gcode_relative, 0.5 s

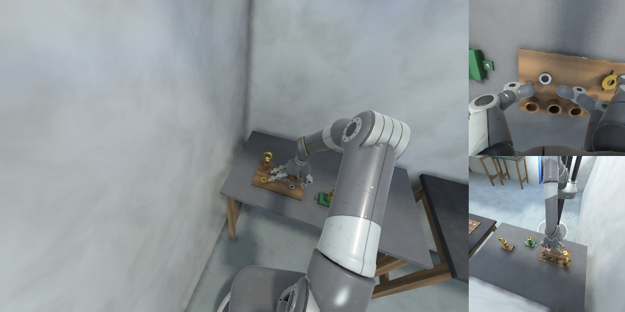R 650 -67 61, 0 0 -100, 17 99 0, 38, tips 0 -33 158, 30 125 157, 0 28 159, -30 122 159. Base. Camera 19 168 906, 68 9 -73, 13 -99 0

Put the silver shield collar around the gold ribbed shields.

G91 G1 X-0.7 Y-0.3 Z-25.6 A0.0 B0.0 C0.0 S37.3
M100 (thumb) 0.0 1.5 0.2
M100 (ring) 0.0 0.7 -1.2
